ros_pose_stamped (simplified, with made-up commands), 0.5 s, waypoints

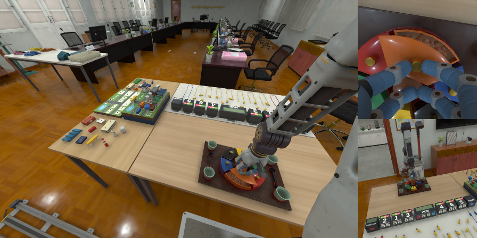R 578 -22 112, 0 0 -100, -14 99 0, 11, tips 18 -14 146, 18 13 146, -18 6 144, -18 -7 144. Base. Head 15 42. Camera 245 212 674, 71 19 -67, 26 -97 0
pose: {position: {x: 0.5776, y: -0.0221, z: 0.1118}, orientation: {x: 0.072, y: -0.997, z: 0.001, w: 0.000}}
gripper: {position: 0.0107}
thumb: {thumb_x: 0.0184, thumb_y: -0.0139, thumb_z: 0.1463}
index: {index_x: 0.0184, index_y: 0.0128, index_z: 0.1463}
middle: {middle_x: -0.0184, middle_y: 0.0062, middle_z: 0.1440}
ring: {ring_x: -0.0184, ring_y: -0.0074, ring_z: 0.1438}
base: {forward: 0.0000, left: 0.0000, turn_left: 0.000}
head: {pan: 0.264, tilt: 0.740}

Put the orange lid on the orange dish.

pose: {position: {x: 0.5678, y: -0.0076, z: 0.0936}, orientation: {x: 0.103, y: -0.995, z: 0.001, w: 0.001}}
gripper: {position: 0.0000}
thumb: {thumb_x: 0.0184, thumb_y: -0.0077, thumb_z: 0.1441}
index: {index_x: 0.0184, index_y: 0.0037, index_z: 0.1430}
middle: {middle_x: -0.0184, middle_y: 0.0039, middle_z: 0.1432}
ring: {ring_x: -0.0184, ring_y: -0.0059, ring_z: 0.1423}
base: {forward: -0.0001, left: 0.0002, turn_left: 0.000}
head: {pan: 0.265, tilt: 0.739}
